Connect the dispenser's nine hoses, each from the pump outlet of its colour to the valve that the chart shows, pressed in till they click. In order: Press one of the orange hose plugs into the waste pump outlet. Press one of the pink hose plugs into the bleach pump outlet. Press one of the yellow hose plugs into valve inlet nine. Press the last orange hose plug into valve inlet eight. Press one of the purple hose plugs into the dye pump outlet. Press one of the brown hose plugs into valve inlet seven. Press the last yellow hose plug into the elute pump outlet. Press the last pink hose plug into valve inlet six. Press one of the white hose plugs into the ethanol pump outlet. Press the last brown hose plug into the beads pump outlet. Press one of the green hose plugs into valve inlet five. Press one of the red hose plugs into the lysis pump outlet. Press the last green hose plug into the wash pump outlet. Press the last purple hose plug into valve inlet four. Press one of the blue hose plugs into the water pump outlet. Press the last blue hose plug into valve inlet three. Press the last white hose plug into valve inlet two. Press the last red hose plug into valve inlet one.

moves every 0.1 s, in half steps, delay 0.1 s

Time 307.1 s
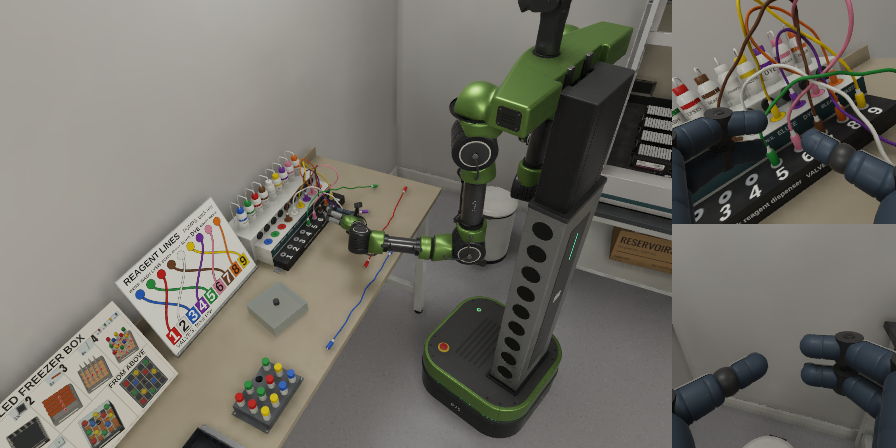C542 R684797733521506597597492479022t500480630i512519631m488519631e646783601 L476795603439501579568553551023t500521629i512480631m488481630e583784536

L581496568462544563500
L582500566464548563500
L580502565464550563500
L579504562467552562500
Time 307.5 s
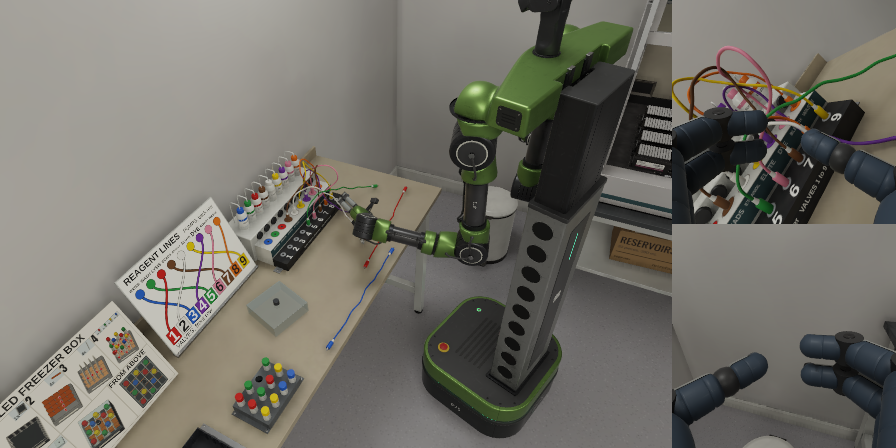C542 R684797733521506597597492479022t500480630i512519631m488519631e646783601 L489795614459501591552583522023t500521629i512480631m488481630e585784534

L578504561467552562500
L577504558470554561500
L577506558471554560500
L575508555471556560500
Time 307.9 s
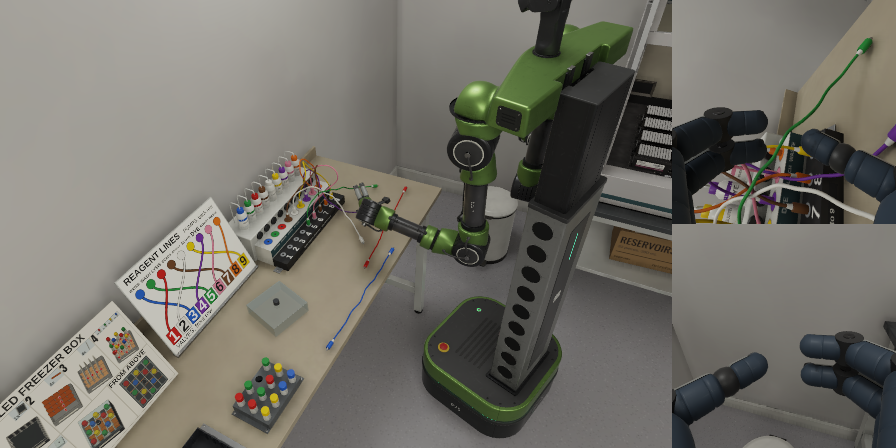C542 R684797733521506597597492479022t500480630i512519631m488519631e646783601 L502796625485509598522597494023t500521629i512480631m488481630e584784533

L573510554471556560500
L571510552474558559500
L569510551474558559500
L567510548475558557500
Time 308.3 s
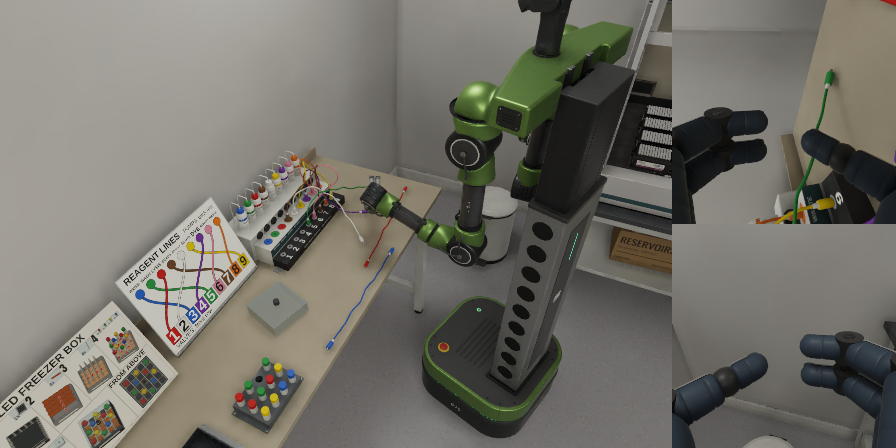C542 R684797733521507597597492479022t500480630i512519631m488519631e646783601 L515798634510524597485596478023t500521629i512480631m488481630e580784534

L564512548475558557500
L561512546475560557500
L559512545475560557500
L556512543475560557500
